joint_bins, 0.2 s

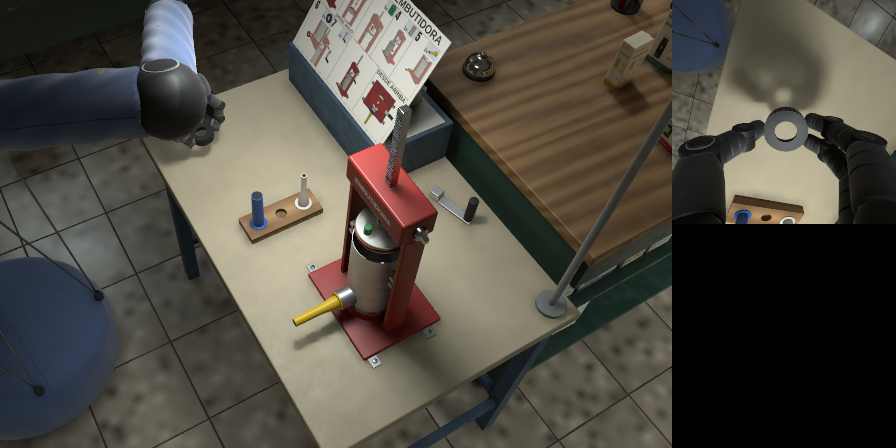R joints 96 -2 -111 106 -66 -7 145, 589 226 83, 10 7 -99, 63 77 12, 49, tips 0 -36 176, 15 36 178, -15 36 178. Torso joints 693. Base. Camera 847 -966 1387, 5 58 -81, 100 0 5

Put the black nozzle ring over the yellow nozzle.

128 151 124 154 134 102 150 58 128 128 128 128 128 128 128 128 128 128 128 128 128
